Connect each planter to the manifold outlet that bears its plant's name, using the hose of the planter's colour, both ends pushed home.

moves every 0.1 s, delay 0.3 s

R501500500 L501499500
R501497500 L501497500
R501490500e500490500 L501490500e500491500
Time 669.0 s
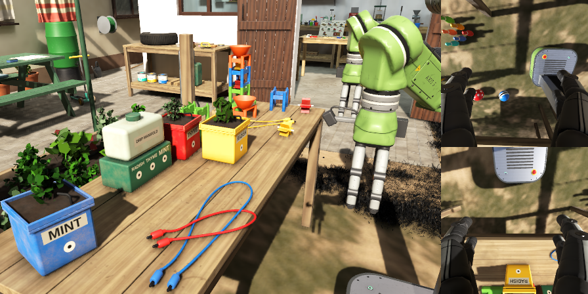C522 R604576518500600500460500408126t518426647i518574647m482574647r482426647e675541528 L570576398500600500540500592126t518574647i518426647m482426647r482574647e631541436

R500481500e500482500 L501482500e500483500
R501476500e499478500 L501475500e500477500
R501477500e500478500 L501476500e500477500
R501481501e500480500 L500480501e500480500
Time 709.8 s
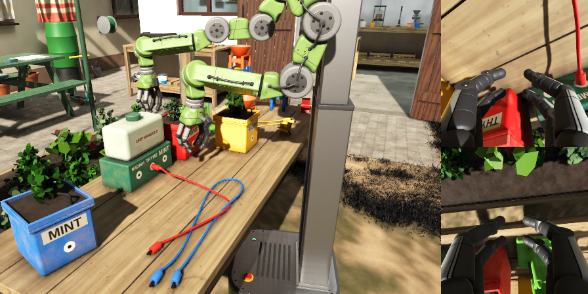C522 R425601614502600499550500587026t518479647i518521646m482521647r482478647e499520612 L478610529493599510420500440026t518521647i518479647m482479646r482521646e558549509

hold
hold
hold
R502499502 L500499502 B500500502
R502499505500501500500 L499499504500501500500 B499500504
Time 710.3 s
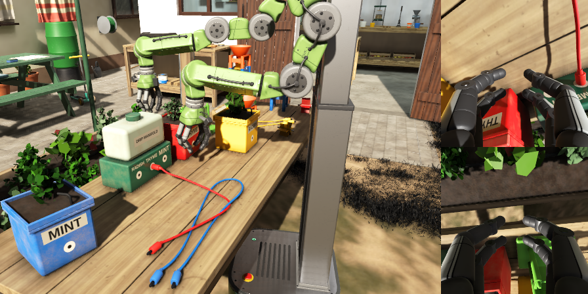C522 R425601614502600499550500587026t518479647i518521646m482521647r482478647e499520612 L478610529493599510420500440026t518521647i518479647m482479646r482521646e558549509

R503499508500502500500 L497500505500502500500 B498500508
R503499511500502500500 L497500506500502500500 B497499511
R504499513500503500500 L496499508500503500500 B497499513
R504498516500503500500 L494499510500503500500 B497499515
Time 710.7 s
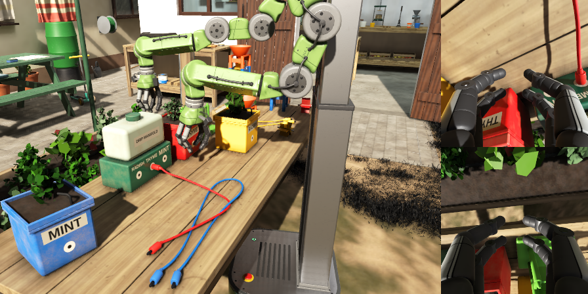C522 R425601614502600499550500587026t518479647i518521646m482521647r482478647e499520612 L477610529493599510420501440026t518521647i518479647m482479646r482521646e558549509

R505499519500504500500 L493499512500504500500 B496499518
R505500520500504500500 L493500513500504500500 B495499521
R506500521500504500500 L492499514500504500500 B495499522
R506499522500504501500 L492499514500504500500 B495498522
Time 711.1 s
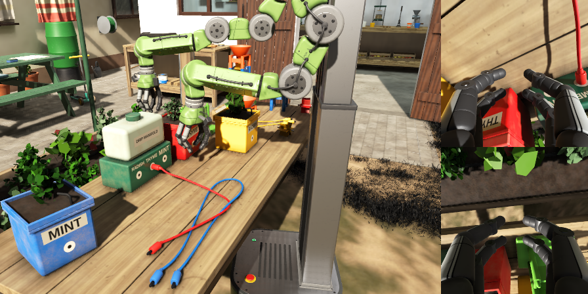C522 R425600614503600499550500587026t518479647i518521646m482521647r482478647e499520612 L477610529493599510420501440026t518521647i518479647m482479646r482521646e557549508

R506498523500505501500 L492499515500505500500 B495498523
R506500524500505500500 L491500516500505500500 B495498524
R506499524501505500500 L491500516500505501500 B495499525
R506499523501505500500 L491499515501505501500 B495499524
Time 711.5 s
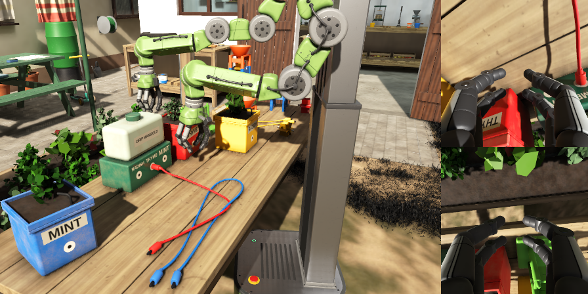C522 R425601614502600498550500587026t518479647i518521646m482521647r482478647e499520611 L477610529494599509420501440026t518521647i518479647m482479646r482521646e557550508

R506499522500505500500 L492499514501505500500 B495499523
R506499520500504500500 L493499513500504500500 B495498521
R505499520500504500500 L493499512500504500500 B495499520
R504499519500503500500 L494499512500504500500 B496499518
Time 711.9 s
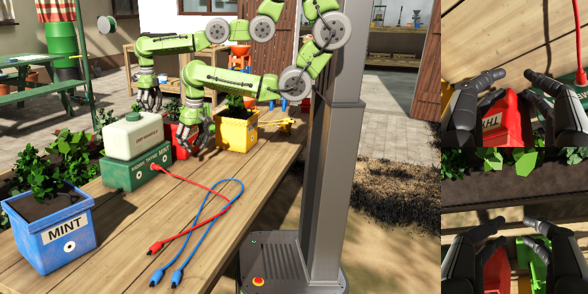C522 R425601614502600499550500586026t518479647i518521646m482521647r482478647e499521611 L477610529493599510420501440026t518521647i518479647m482479646r482521646e557551508

R504500516500503500500 L494499510500503500500 B497499516
R504500512501503500500 L495500508500502501500 B497499514
R503500510 L496500506500502500500 B497499511
R502499507500501500500 L498500504 B498500508
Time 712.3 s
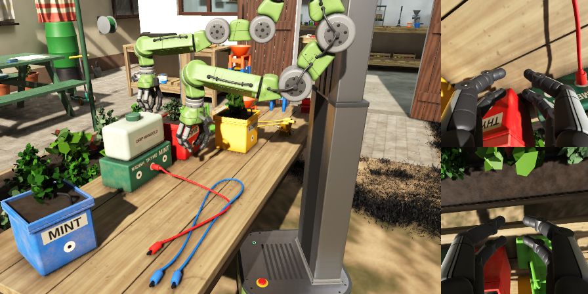C522 R425600614502600498550500587026t518479647i518521646m482521647r482478647e499521610 L478610529494599509420501440026t518521647i518479647m482479646r482521646e557551508

R502498504500501500500 L499499502501501500500 B499500505
hold
hold
L501499500
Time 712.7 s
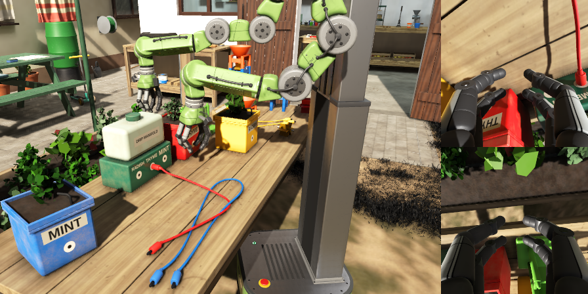C522 R425601614502600499550500587026t518479647i518521646m482521647r482478647e499521610 L478610529494599509420501440026t518521647i518479647m482479646r482521646e557551509

hold
hold
L501499499
L499497495500497500500
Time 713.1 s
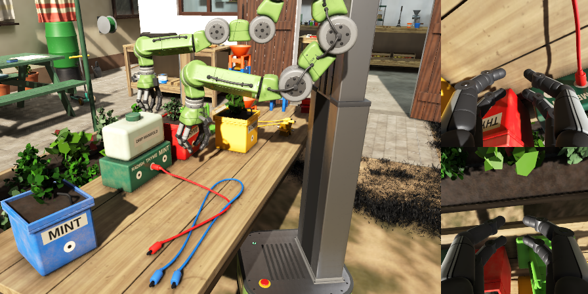C522 R425601614502600499550500587026t518479647i518521646m482521647r482478647e499521610 L478610529494599510420501440026t518521647i518479647m482479646r482521646e558551509

L496495490500493500500
L491493480499486500500
L487492469499480499500
L483493457499474499500
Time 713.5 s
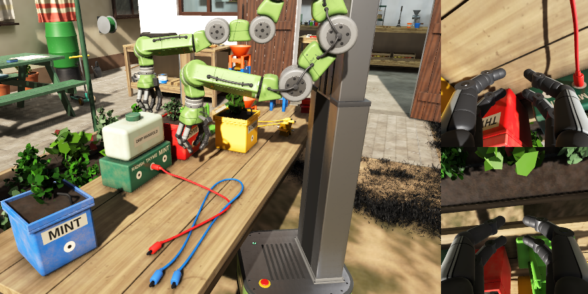C522 R425601614502600499550500587026t518479647i518521646m482521647r482478647e499521610 L477609527494599510422501438026t518521647i518479647m482479646r482521646e558551509

L481494450498470498500
L482496444498468498500
L483496441499467498500
L486499438499467498500
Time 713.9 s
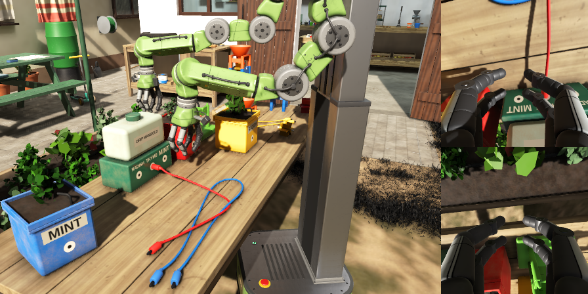C522 R425601614502600499550500587026t518479647i518521646m482521647r482478647e499521610 L471606513492599507444501417026t518521647i518479647m482479646r482521646e554551508

L488501437498468498500
L492502436498469498500
L495503436499469498500
L498505436500469498500
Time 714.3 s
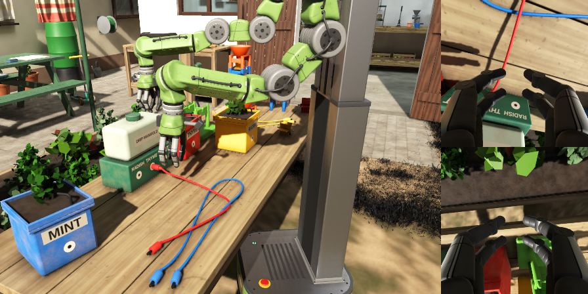C522 R425601614502600499550500587026t518479647i518521646m482521647r482478647e499521610 L465606489494600503488502401026t518521647i518479647m482479646r482521646e545550504

L499506436500469498500
L502507437499468498500
L505509438499468498500
L507509441500469498500
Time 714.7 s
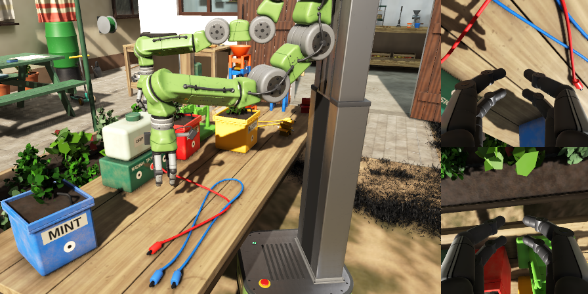C522 R425601614502600499550500587026t518479647i518521646m482521647r482478647e499521610 L463607462497600501532502405026t518521647i518479647m482479646r482521646e536548496

L508508446500472499500
L508509457500478499500
L506510470500485500500
L504511483500491500500
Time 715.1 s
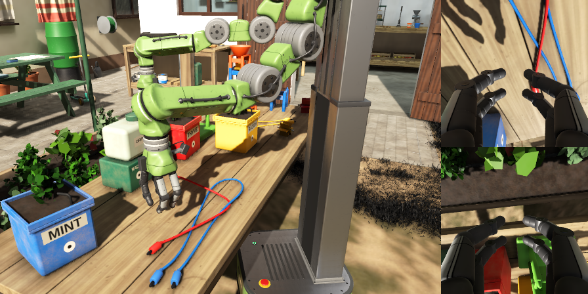C522 R425601614502600499550500587026t518479647i518521646m482521647r482478647e499521610 L465611437500600501570501429026t518521647i518479647m482479646r482521646e528545484

L502510493
L501506499499499500500
hold
hold
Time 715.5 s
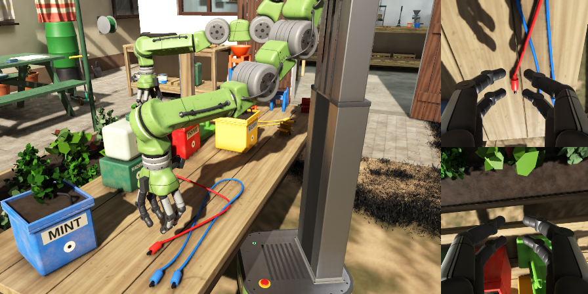C522 R425600614502600499550500587026t518479647i518521646m482521647r482478647e499521610 L467616425501600502583501444026t518521647i518479647m482479646r482521646e525542475

L501499501
hold
hold
hold
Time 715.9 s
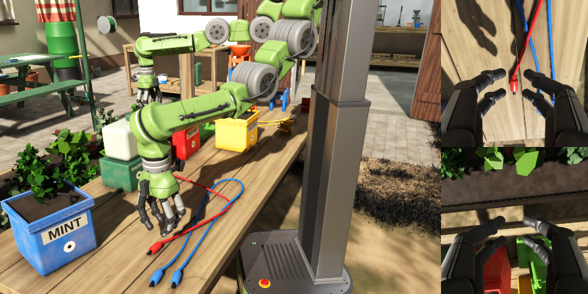C522 R425600614502600499550500587026t518479647i518521646m482521647r482478647e499521610 L467617425501600501583500444026t518521647i518479647m482479646r482521646e525543474

L501499502
hold
hold
hold
L500505500500499500500
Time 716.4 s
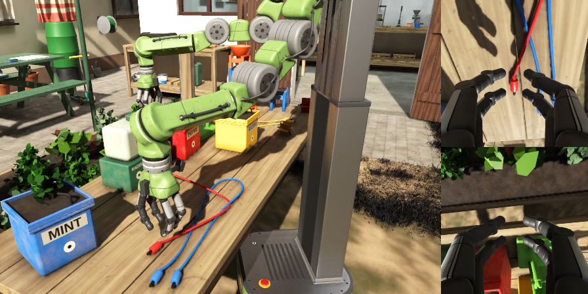C522 R425600614502600499550500587026t518479647i518521646m482521647r482478647e499521610 L467617425501600501583500444026t518521647i518479647m482479646r482521646e525543475

L499511500500498500500
L499518500500497500500
L500521501t500497500i500503500m500502500r500497500
L500519501499499501500t500495500i500505500m500504500r500495500
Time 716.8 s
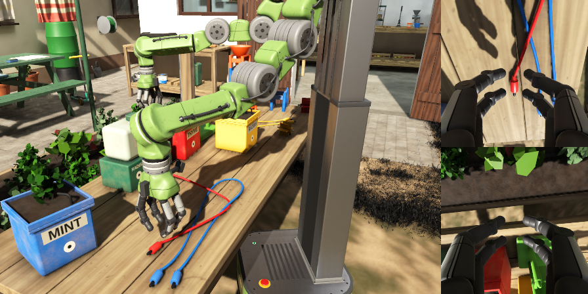C522 R425600614502600499550500587026t518479647i518521646m482521647r482478647e499521610 L467619425501600501583500445026t518521647i518479647m482479646r482521646e524543474

L501514501t500495500m500504500
L502507501t500495500i500505500m500504500r500495500
L502502501t500495500i500505500m500504500r500495500
Lt500495500i500505500m500504500r500495500
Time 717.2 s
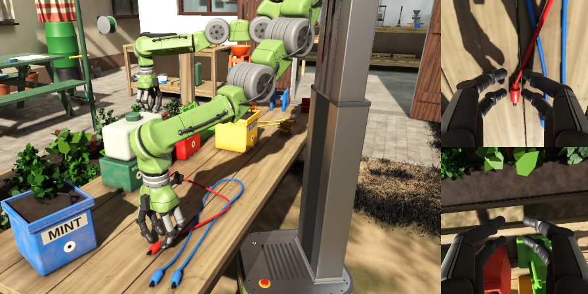C522 R425601614502600499550500587026t518479647i518521646m482521647r482478647e499521610 L466627425500600501585500447020t518518647i518482647m482481646r482518647e523543473

Lt500495500i500505500m500499500r500498500
Lt500495500i500505500m500499500r500500499
Lt500495500i500505500
Lt500495500i500505500m500501500r500501500
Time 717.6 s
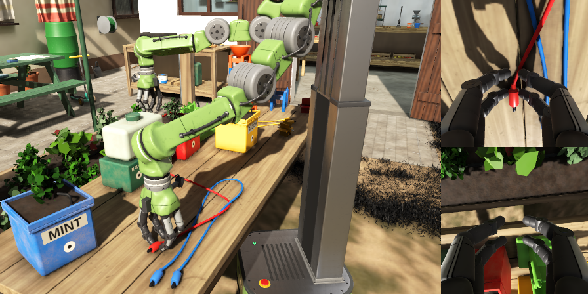C522 R425600614502600499550500587026t518479647i518521646m482521647r482478647e499521610 L467628425500600500585500447009t518512647i518487647m482483647r482514647e523543473

Lt500495500i500505500
Lt500494500i500505500
Lt500499499i500506499
Lt500497498i500504498m500503499r500498499
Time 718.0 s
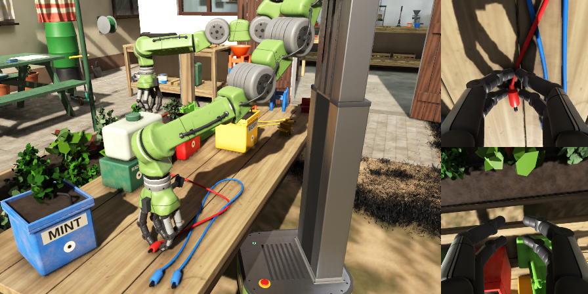C522 R425600614502600499550500587026t518479647i518521646m482521647r482478647e499521610 L466628425500600500585500447000t519508647i518492647m482482647r482515646e523543473

Lt500487494i500518491m500517494r500484494
Lt500477488i500530481m500530485r500471485
Lt500471482i500538472m500538477r500463477
Lm500537478r500464478
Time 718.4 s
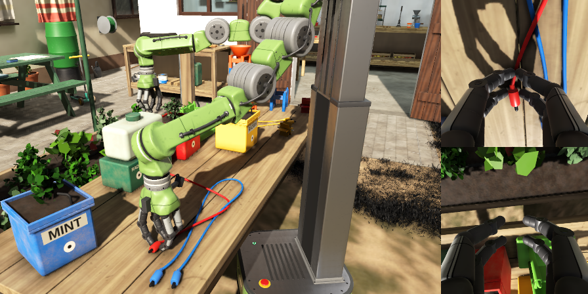C522 R425600614502600499550500587026t518479647i518521646m482521647r482478647e499521610 L466628425500600500585500447000t519508647i518493648m482483647r482515646e523543473

Lr500465479
L501498500r500466479
L501493501
L500485502500501500500
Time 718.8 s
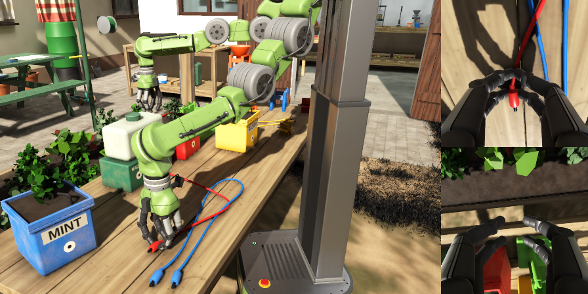C522 R425600614502600499550500587026t518479647i518521646m482521647r482478647e499521610 L466628425500600500585500447000t519505647i518494647m482484646r482512645e523543473

L497473508500503500500
L494463515500506500500
L489458526500509500500
L485459535501513500500
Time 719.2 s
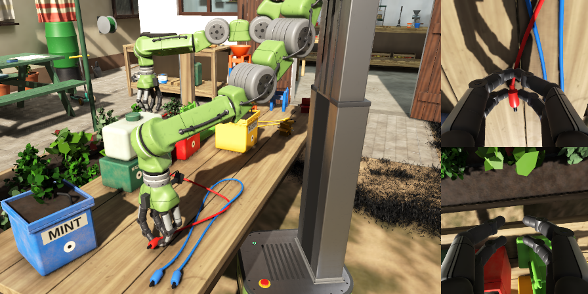C522 R425600614502600499550500587026t518479647i518521646m482521647r482478647e499521610 L466625426500600501584500446000t519505646i518494647m482484646r482512645e523543474

L482464542501515499500
L480469546501517499500
L481475551501518499500
L483479554501519500500
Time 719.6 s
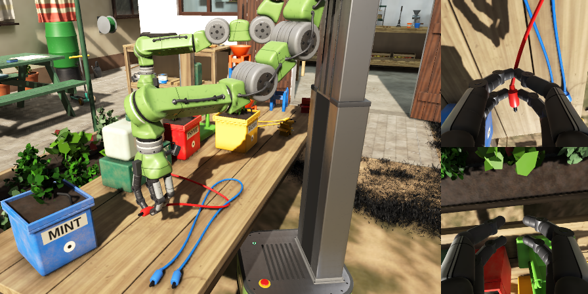C522 R425600614502600499550500587026t518479647i518521646m482521647r482478647e499521610 L461608437500600501576501435000t519505646i518494647m482484646r482512645e524543480

L489484556501520500500
L494488557501521500500
L500491558501521499500
L504493559500521499500
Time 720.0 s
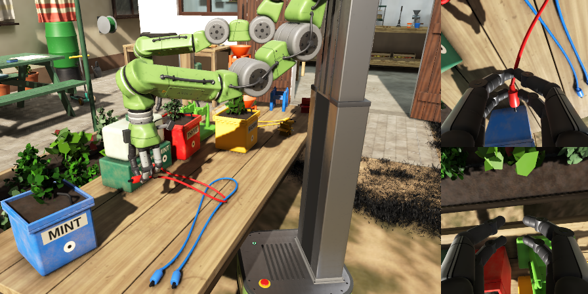C522 R425601614502600499550500587026t518479647i518521646m482521647r482478647e499521610 L453599457501600501556500417000t519505646i518494647m482484646r482512645e523542488

L508495557500520499500
L511495554501519500500
L513495550501517500500
L514496547501516499500t499474484
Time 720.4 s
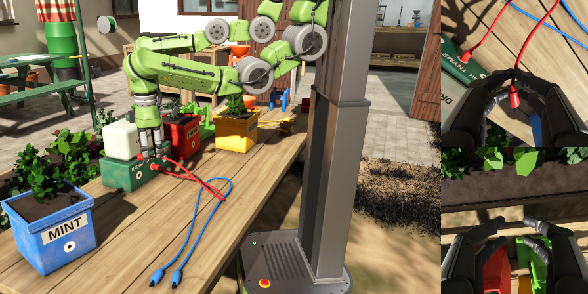C522 R425601614502600499550500587026t518479647i518521646m482521647r482478647e499521610 L453595481502600500529500404000t519504646i518494647m482484646r482512645e525543498

L515495545501515499500
L516494543501514500500
L519494542501513500500
L520494542501513499500
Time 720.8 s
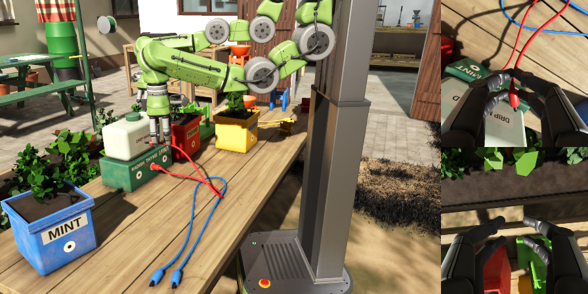C522 R425601614502600499550500587026t518479647i518521646m482521647r482478647e499521610 L457594502502600500505500400000t519504646i518494647m482484646r482512645e532544505

L522493542500512499500
R501498500 L524492541500512499500
R502493498e500502499 L528492539501512499500
R502488496e502504498 L529493538501512499500
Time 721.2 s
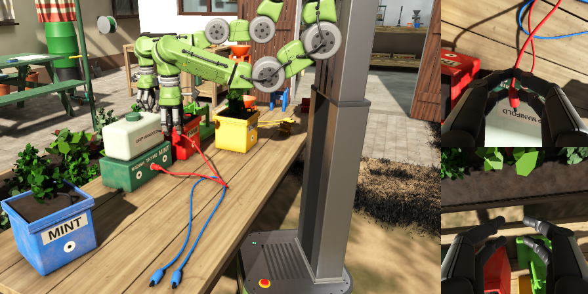C522 R425601614502600499550500587026t518479647i518521646m482521647r482478647e499521610 L464591520502600500486500401000t519504646i518494647m482484646r482512645e538545510

R505488489500499500500e504506495 L531497535501511500500
R507491479499497499500e504507492 L531501531501510500500
R511500465499495498500e505508487 L531507526501508499500e518498499
R514509453499494497500 L528513522500507499500e516499498
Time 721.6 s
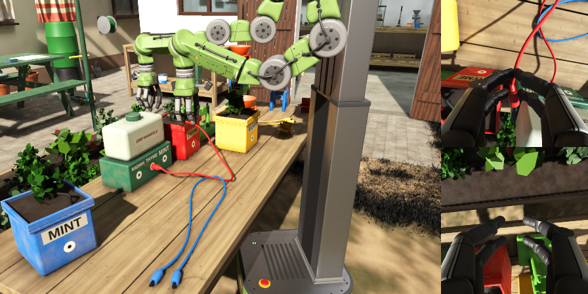C522 R425597613502600499550500587026t518479647i518521646m482521647r482478647e500521609 L475588536503600499469500405000t519504646i518494647m482484646r482512645e544544513

R516521446498494497500 L523522518500506499500e513505497
R517530446498494497500 L518530515501505500500
R515532453498494497500 L510536514501504500500
R511530462499495498500 L503539513501503500500
